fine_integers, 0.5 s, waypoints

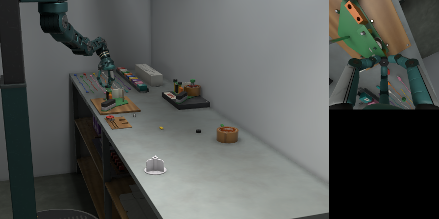R 396 430 898, -1 0 -100, -45 89 1, 21, tips 0 -19 152, 17 10 152, -16 9 152. Base. Camera -116 -2298 1526, 29 92 -27, 95 -30 0
39564,43026,89790,7245,-30481,-66,2103,0,-1870,15202,1656,956,15199,-1613,931,15209,0,0,0

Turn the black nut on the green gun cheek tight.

39615,42974,89802,21534,-22822,-55,2500,0,-2070,15202,1756,1056,15199,-1804,1084,15221,6,0,-7
